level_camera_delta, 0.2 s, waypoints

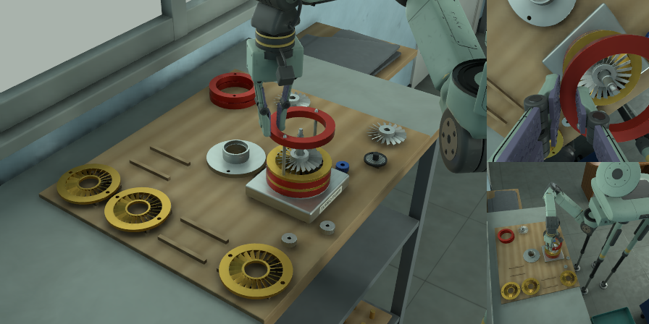R 48 605 956, 0 100 0, 98 0 19, 15. Base. Camera 780, 0 59 81, 100 1 0

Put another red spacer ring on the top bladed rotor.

R500501500500501500485 B500500500
